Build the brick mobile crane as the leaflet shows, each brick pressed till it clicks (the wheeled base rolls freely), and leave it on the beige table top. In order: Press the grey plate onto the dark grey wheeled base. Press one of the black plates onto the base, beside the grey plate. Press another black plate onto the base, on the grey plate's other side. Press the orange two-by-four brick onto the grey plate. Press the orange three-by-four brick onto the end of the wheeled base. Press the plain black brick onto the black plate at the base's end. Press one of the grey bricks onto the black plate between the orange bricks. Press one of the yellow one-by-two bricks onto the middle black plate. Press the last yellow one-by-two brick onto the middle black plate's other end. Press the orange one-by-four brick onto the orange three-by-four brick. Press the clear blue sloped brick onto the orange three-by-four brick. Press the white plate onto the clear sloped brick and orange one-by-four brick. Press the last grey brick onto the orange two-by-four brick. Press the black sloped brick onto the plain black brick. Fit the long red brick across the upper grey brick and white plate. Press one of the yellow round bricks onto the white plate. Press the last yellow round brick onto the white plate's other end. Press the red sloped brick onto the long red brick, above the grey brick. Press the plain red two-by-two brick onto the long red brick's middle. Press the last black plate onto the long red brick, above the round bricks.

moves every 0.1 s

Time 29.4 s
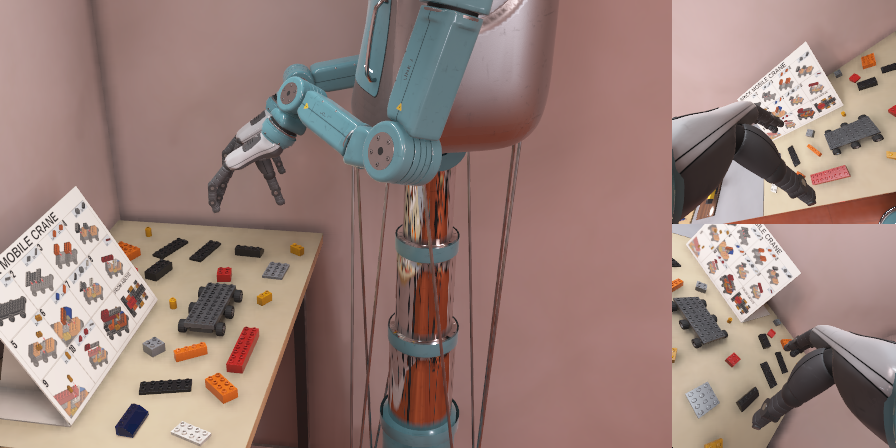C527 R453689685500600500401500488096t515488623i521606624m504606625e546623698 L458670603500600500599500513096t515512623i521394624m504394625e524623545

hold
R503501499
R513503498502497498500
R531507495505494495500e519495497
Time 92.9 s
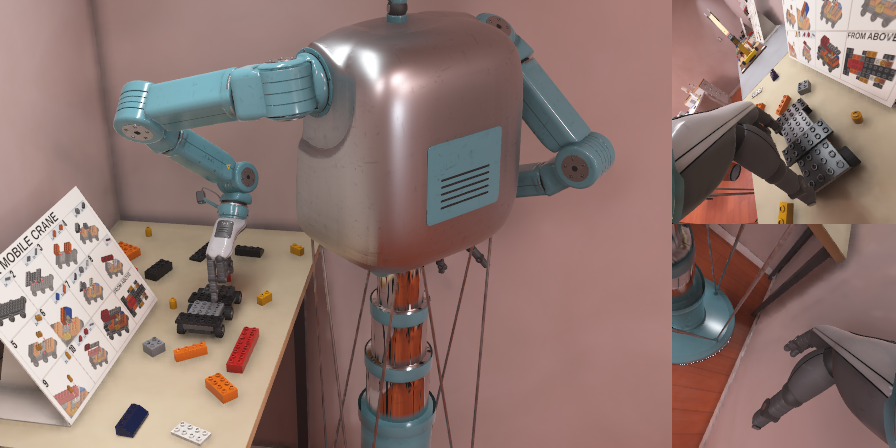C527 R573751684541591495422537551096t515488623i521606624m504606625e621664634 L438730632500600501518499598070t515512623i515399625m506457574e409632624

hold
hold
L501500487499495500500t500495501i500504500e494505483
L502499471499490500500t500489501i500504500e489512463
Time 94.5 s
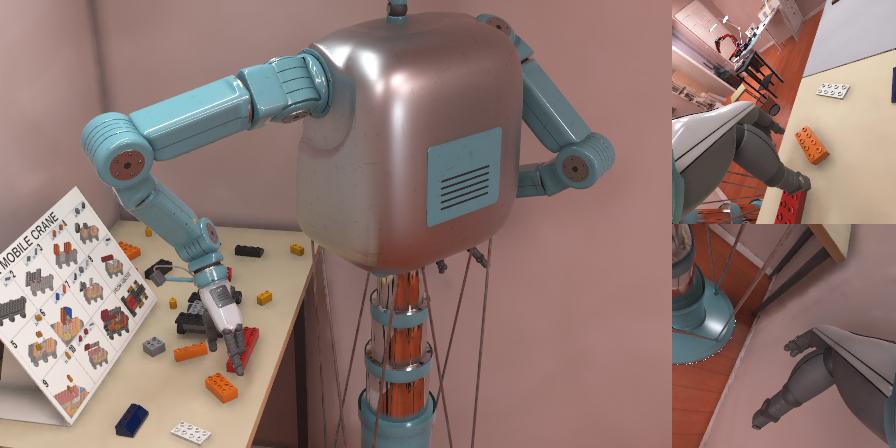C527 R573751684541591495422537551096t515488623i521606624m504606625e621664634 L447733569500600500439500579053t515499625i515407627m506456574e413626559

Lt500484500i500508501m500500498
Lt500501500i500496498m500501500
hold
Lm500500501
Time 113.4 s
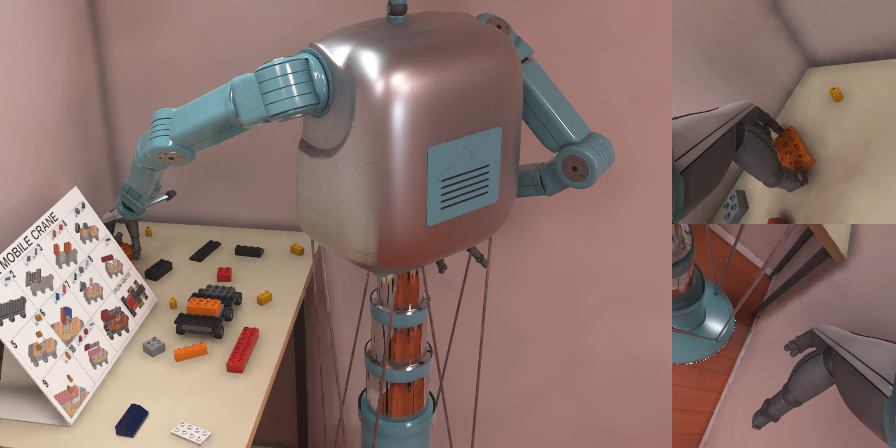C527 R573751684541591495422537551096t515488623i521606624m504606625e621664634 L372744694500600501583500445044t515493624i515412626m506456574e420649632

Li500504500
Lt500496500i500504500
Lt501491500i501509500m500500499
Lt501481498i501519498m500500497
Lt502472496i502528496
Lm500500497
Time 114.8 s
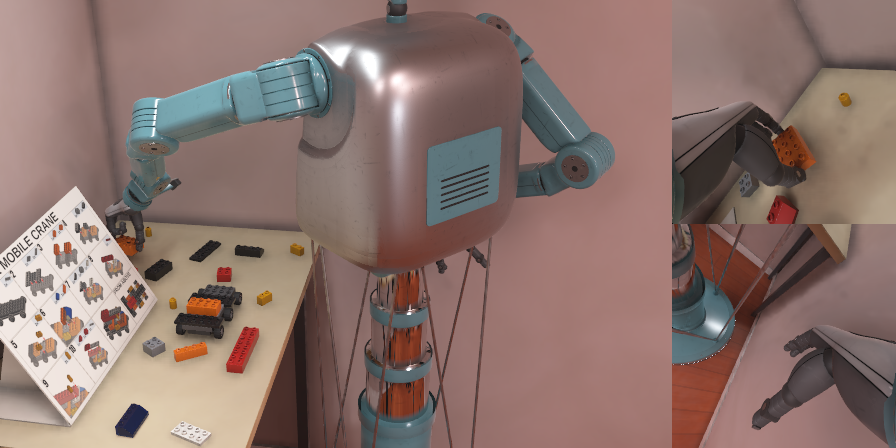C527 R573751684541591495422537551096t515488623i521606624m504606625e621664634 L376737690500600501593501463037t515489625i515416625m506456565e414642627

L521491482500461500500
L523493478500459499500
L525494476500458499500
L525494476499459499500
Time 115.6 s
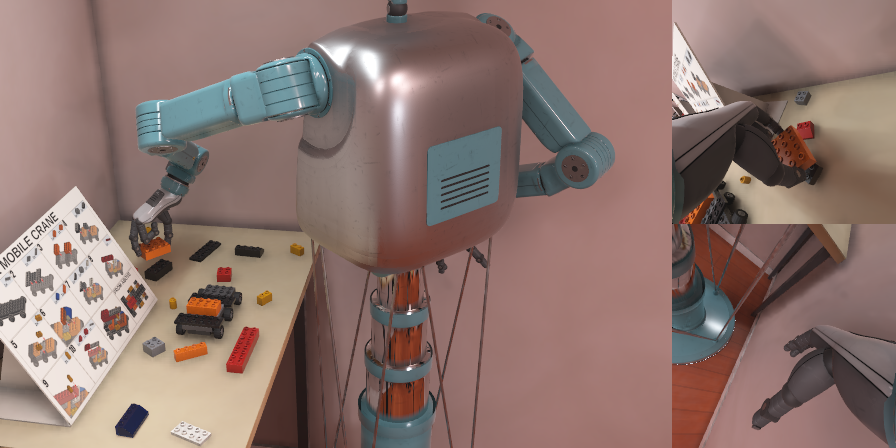C527 R573751684541591495422538551096t515488623i521606624m504606625e621664634 L396730673499600502570500571037t515489625i515416625m506456563e416643629

L526495477499458499500
L526496477499459499500
L526498477499459498500
L526500476500459498500
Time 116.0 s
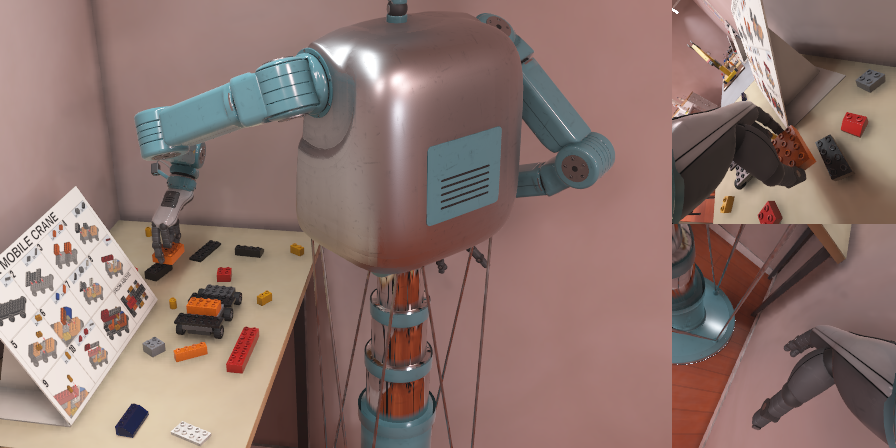C527 R573751684541591495422537551096t515488623i521606624m504606625e621664634 L406728664499600501520499598037t515489625i515416625m506456563e416646627

L526501476500458499500
L526501476500458499500
L526501476500458498500
L526501476500458498500
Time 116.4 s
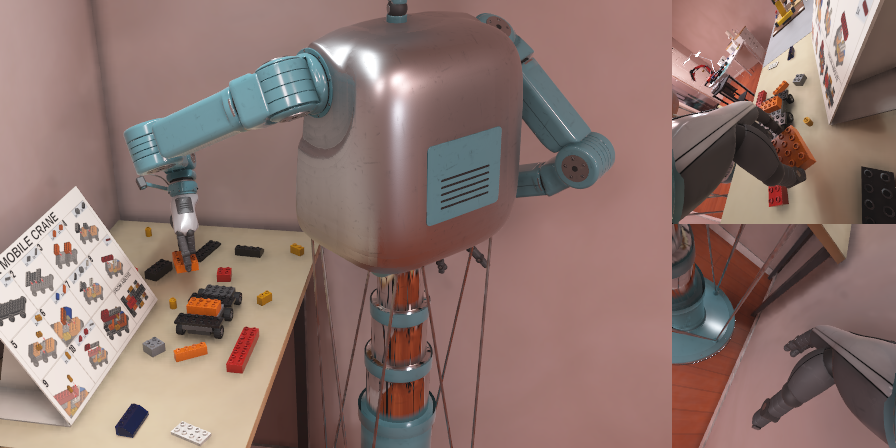C527 R573751684541591495422537551096t515488623i521606624m504606625e621664634 L416728655498600501468499595037t515489625i515416625m506456563e413648618

L526501476500458498500e490502466
L526501477500459498500
L526502477500458498500
L524502478500459499500
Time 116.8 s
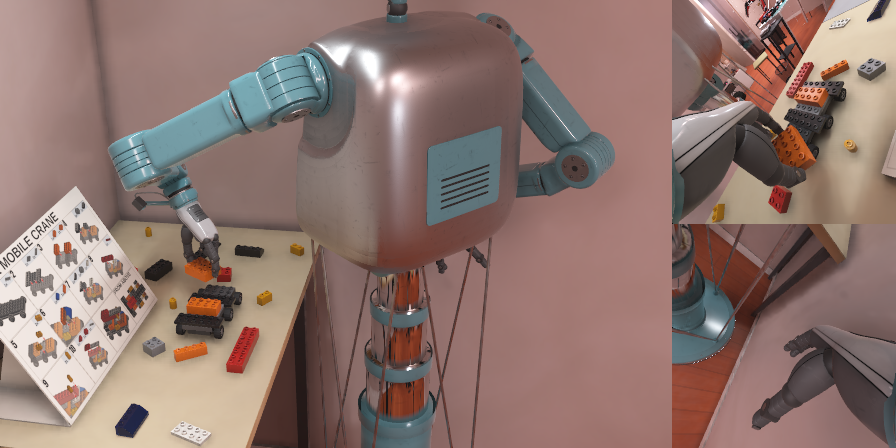C527 R573751684541591495422537551096t515488623i521606624m504606625e621664634 L428729645499600500417499555037t515489625i515416625m506456563e410649602

L521502481500460499500
L517505485501468498500
L513510488501480498500
L508511493500491499500
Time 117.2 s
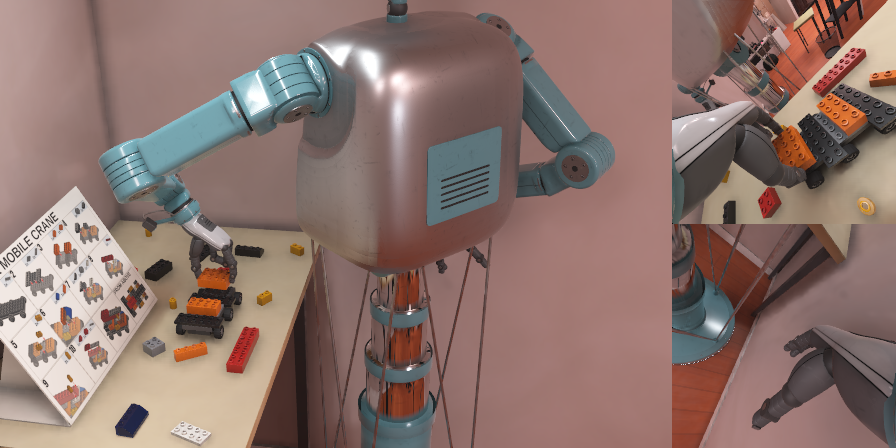C527 R573751684541591495422537551096t515488623i521606624m504606625e621664634 L434731639499600500402499521037t515489625i515416625m506456563e410648588

L504506497500497499500
hold
hold
hold
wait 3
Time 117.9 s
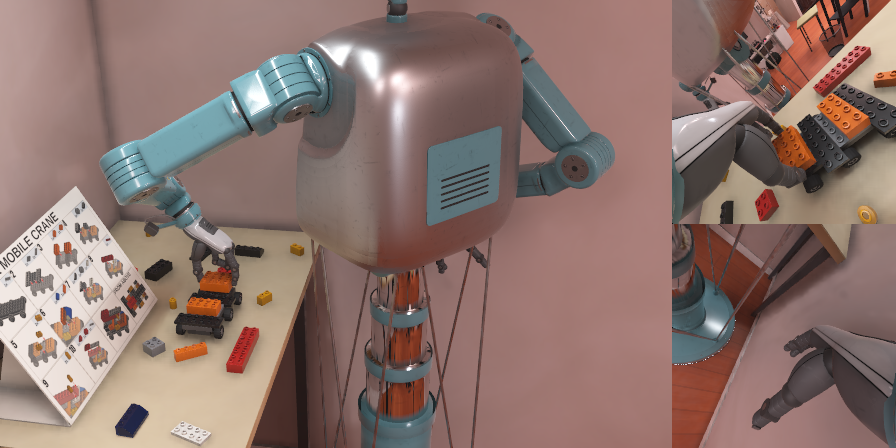C527 R573751684541591495422537551096t515488623i521606624m504606625e621664634 L435732639500600500402500519037t515489625i515416625m506456563e410648587

L500501500
L499502500499499500500
L499504500
L500506500
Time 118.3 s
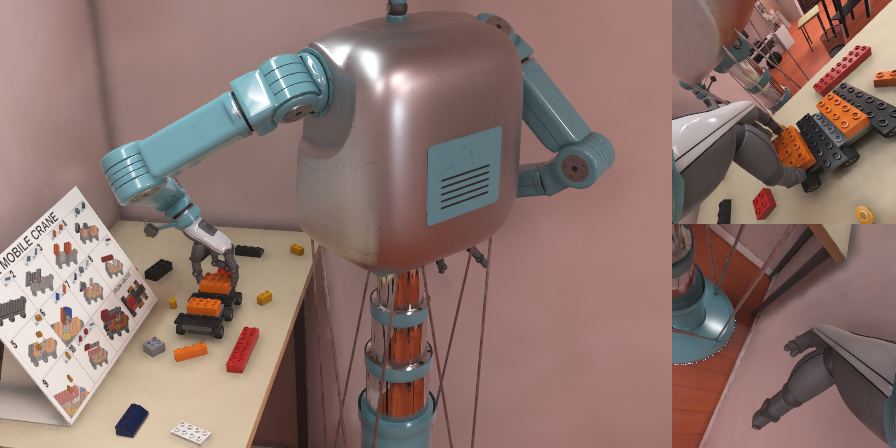C527 R573751684541591495422537551096t515488623i521606624m504606625e621664634 L434733639500600499402500519037t515489625i515416625m506456563e411649588

L500505499
L500503499
hold
L500501500
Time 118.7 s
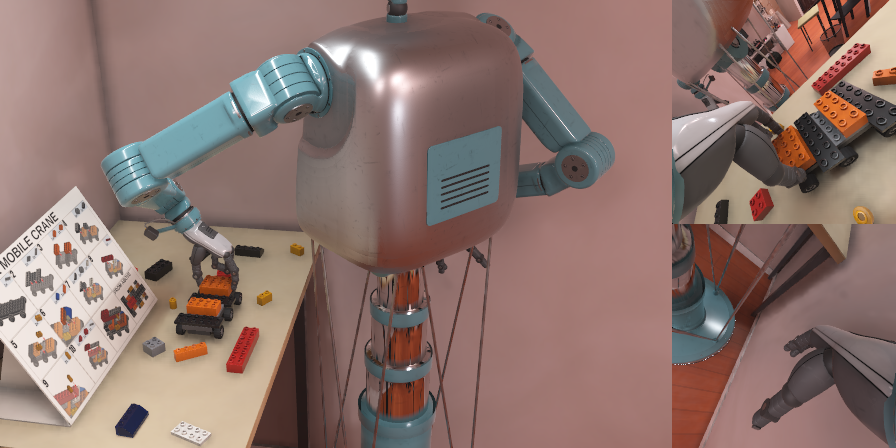C527 R573751684541591495422537551096t515488623i521606624m504606625e621664634 L434734639500600499402500519037t515489625i515416625m506456563e411649588

L501502500
hold
hold
L500502499
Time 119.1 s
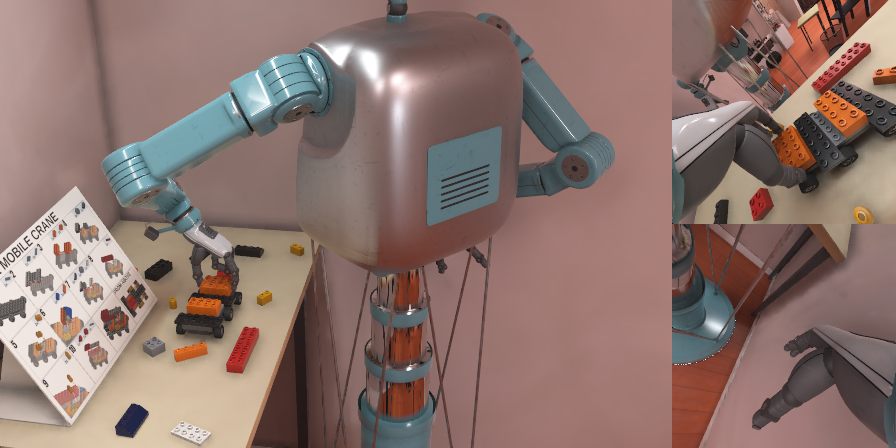C527 R573751684541591495422538551096t515488623i521606624m504606625e621664634 L434735639500600499402500519037t515489625i515417625m506456563e411649588

L499506500
L499508500
L499506499
L499504498
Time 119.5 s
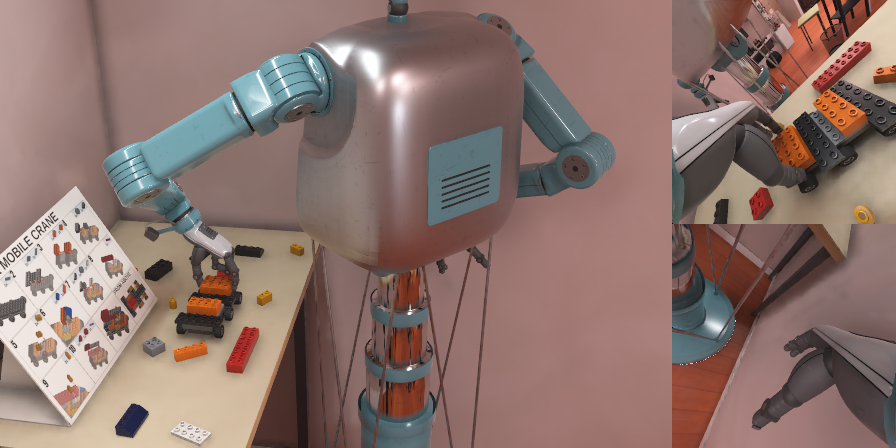C527 R573751684541591495422537551096t515488623i521606624m504606625e621664634 L434735639500600500402500519037t515488624i515416625m506456563e411650588

L500504498
L500504499
hold
hold
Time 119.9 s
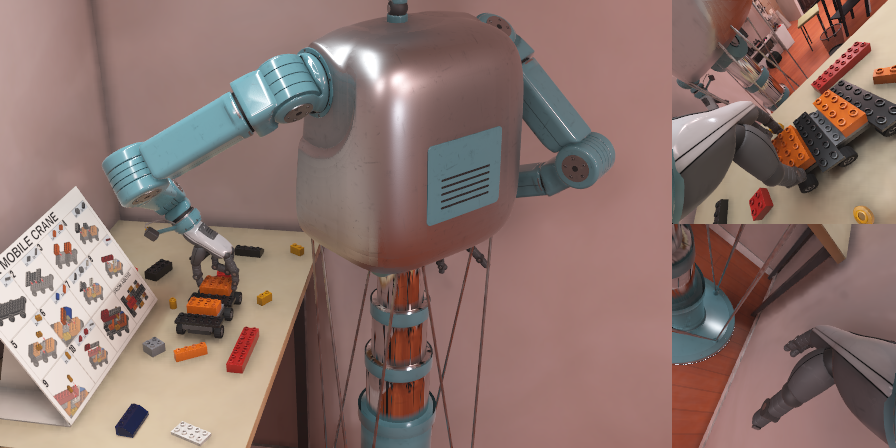C527 R573751684541591495422537551096t515488623i521606624m504606625e621664634 L434735639500600499402500519037t515488624i515416625m506456563e411650588

hold
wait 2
L500502500t502485499i501515499
L500501501t500499500i500501500
L500501501t500501500i500499500
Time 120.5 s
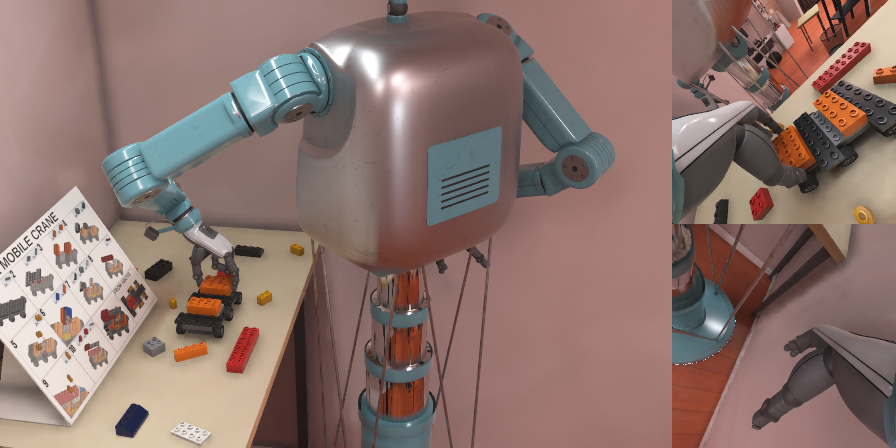C527 R573751684541591495422537551096t515488623i521606624m504606625e621664634 L434735639500600499402500519038t515489625i515416625m506456563e411650588

Lt500501500i500499500
L500498500t500502500i500498500
L500494500t500502500i500498500
L499486500t500508500i500494500m500501504
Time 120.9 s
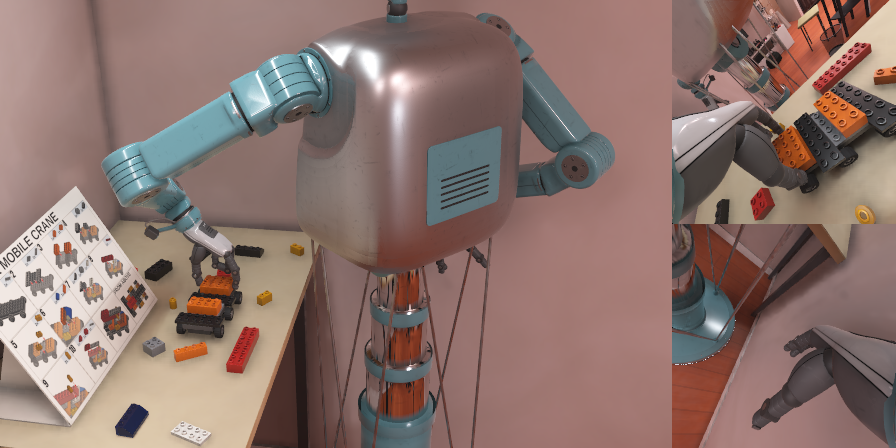C527 R573751684541591495422538551096t515488623i521606624m504606625e621664634 L434734639500600499402500519042t515492625i515413625m506456563e411649588

L500481500t500506500i500495500m500501507
L500486500i500498500m500501507
Lm500500506
Lm500499505
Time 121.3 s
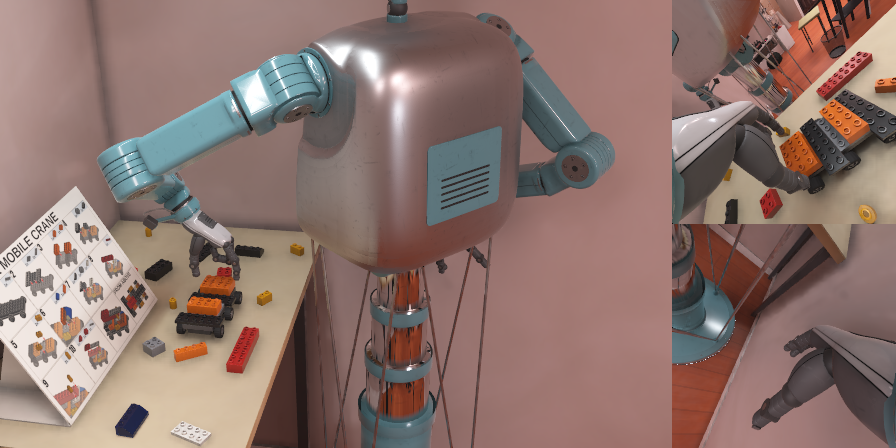C527 R573751684541591495422537551096t515488623i521606624m504606625e621664634 L434729639500600499402500519049t515497625i515409625m506457571e410647587

hold
hold
Lt500496500i500506500
Lt500490500i500511500
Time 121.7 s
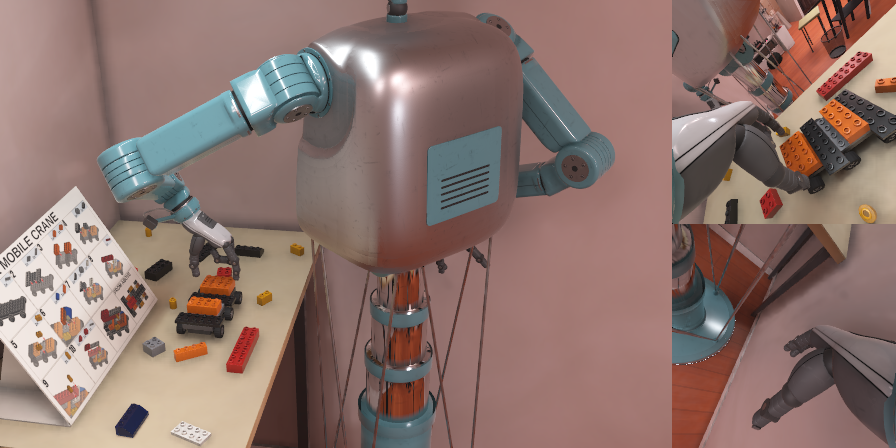C527 R573751684541591495422537551096t515488623i521606624m504606625e621664634 L434729639500600499402500519049t515497625i515411625m506456574e410647587

Lt500489500i500512500
Lt500490500i500512500
Lt500491500i500512500
Lt500491500i500512500
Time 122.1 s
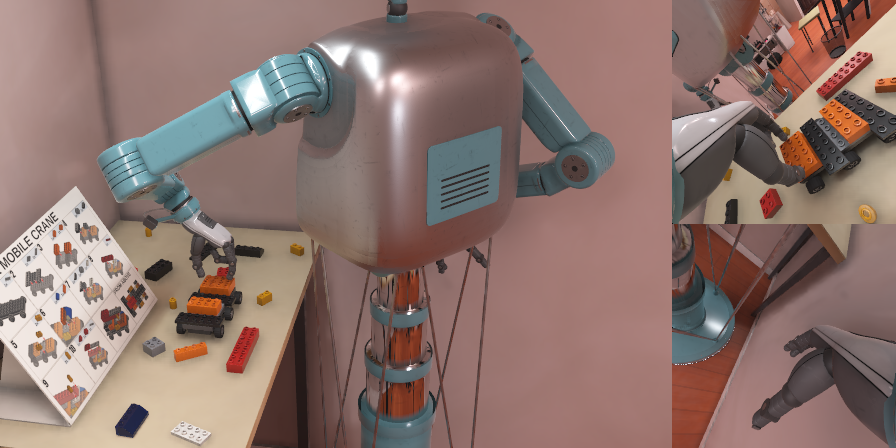C527 R573751684541591495422537551096t515488623i521606624m504606625e621664634 L434729639500600499402500519029t515485625i515426625m506456574e410647587

Lt500491500i500512500
Lt501490500i501513500
Lt500489500i500506500
Lt500488500i500506500
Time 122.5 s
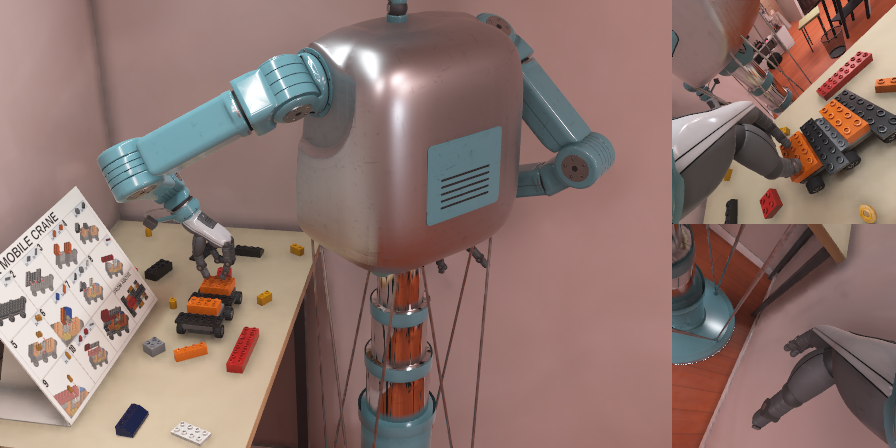C527 R573751684541591495422537551096t515488623i521606624m504606625e621664634 L434729639500600499402500519010t515473625i516440626m506456574e410647587

Lt500497499i500504499
Lt501490496i502515495m500500498
Lt500496500i500502500m500500501
Lt501492498i501505498m500501500
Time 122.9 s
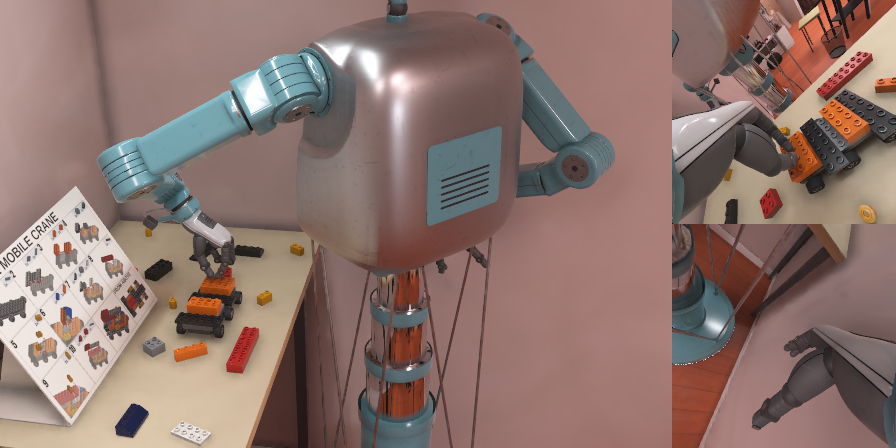C527 R573751684541591495422537551096t515488623i521606624m504606625e621664634 L434729639500600499402500519000t516464623i517449623m506456573e410647587

Lt501485495i502511495m500500498
Lt500501501i500496501m500500501
Lt500497500i500502500m500499500
L500500500501500500500t501488496i502511496m500500498
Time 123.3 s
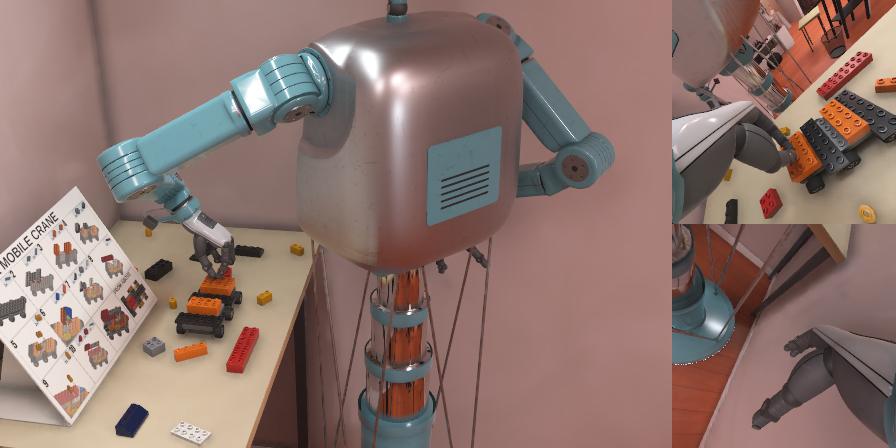C527 R573751684541591495422537551096t515488623i521606624m504606625e621664634 L434729639500600499402500519000t515461623i517447624m506456574e410647587

Lt500502501i499496501m500500501
hold
Lm500500502
hold
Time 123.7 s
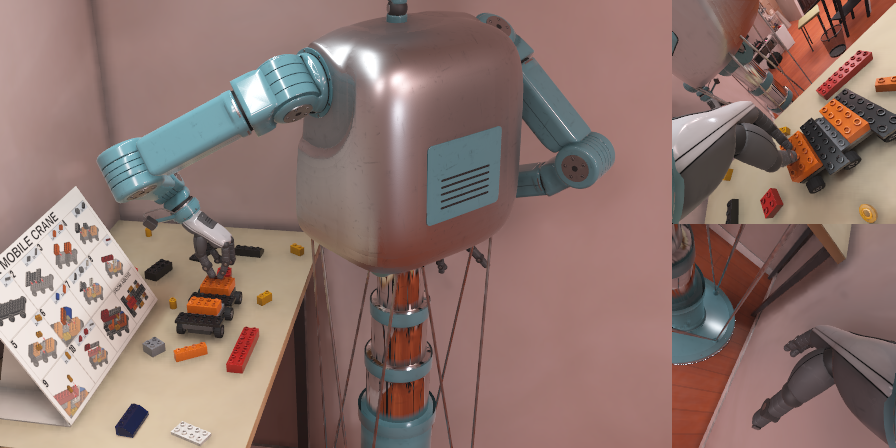C527 R573751684541591495422537551096t515488623i521606624m504606625e621664634 L434729639500600500402500519000t515462624i516444625m506456574e410647586

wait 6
L500500499500501500500
hold
hold
hold
hold
hold
L501500500
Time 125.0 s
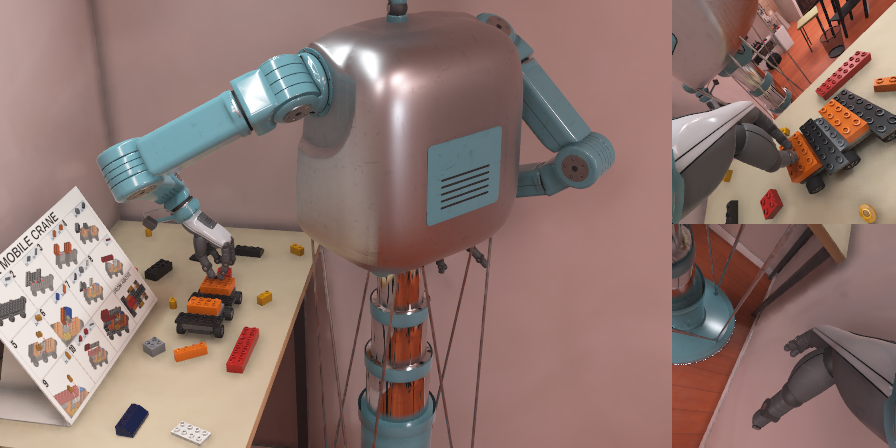C527 R573751684541591495422537551096t515488623i521606624m504606625e621664634 L434729639500600500402500520000t515463624i516443625m506456574e410647586

hold
L500501500
L500504500
L499507500
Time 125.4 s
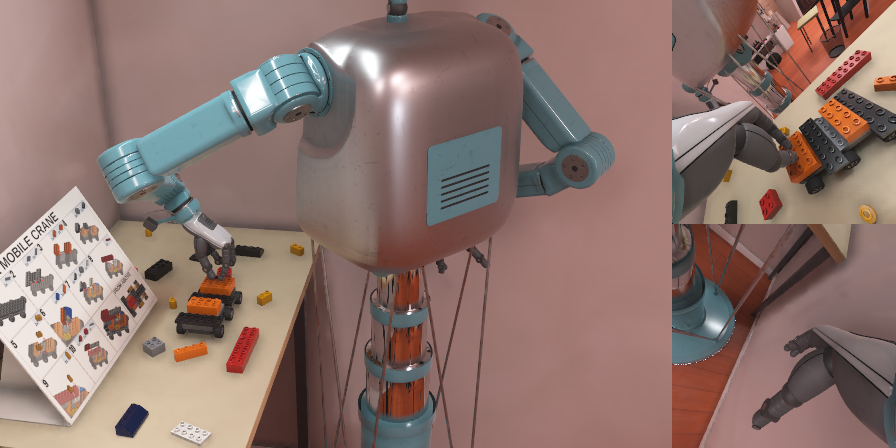C527 R573751684541591495422537551096t515488623i521606624m504606625e621664634 L435729639500600500402500519000t515463624i516443625m506456574e410647586

L498511500
L496515500
L495520500i500499501
L494521499
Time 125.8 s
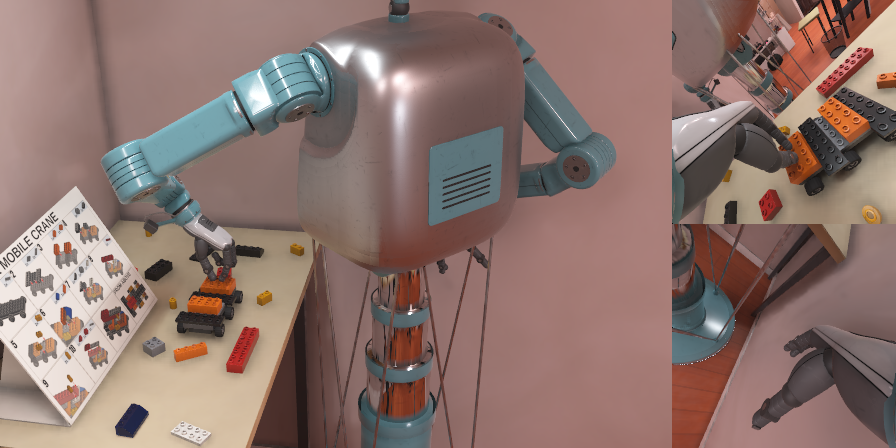C527 R573751684541591495422537551096t515488623i521606624m504606625e621664634 L435731640502600500402502520000t515464625i516444625m506456574e410648588

hold
L495515497
L497507497
L498499497i499497502
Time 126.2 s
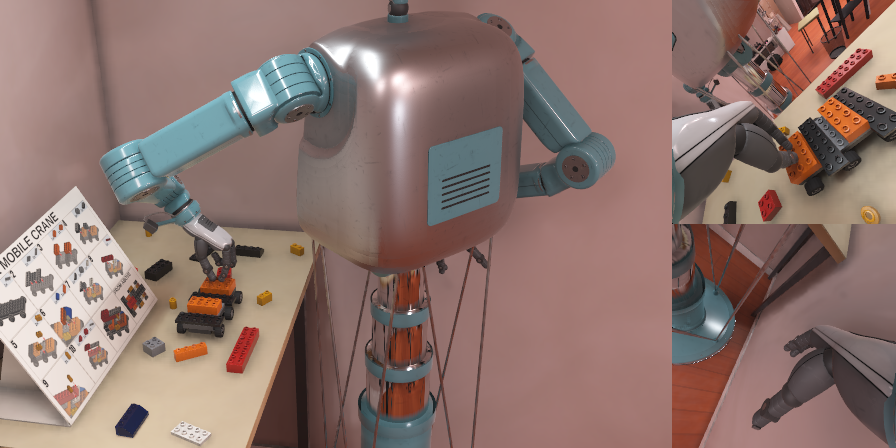C527 R573751684541591495422537551096t515488623i521606624m504606625e621664634 L435730639501600500402501520000t515464625i516444625m506456574e410648587

L499492498
L497487505
L491485515i500501499
L490489517
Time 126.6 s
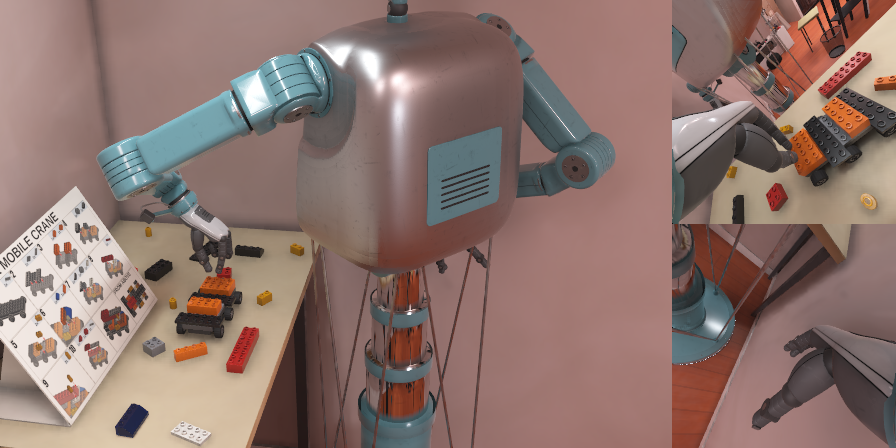C527 R573751684541591495422537551096t515488623i521606624m504606625e621664634 L432725643500600500402500519000t515463625i516443626m506456574e409646588

L494495511
hold
hold
hold
hold
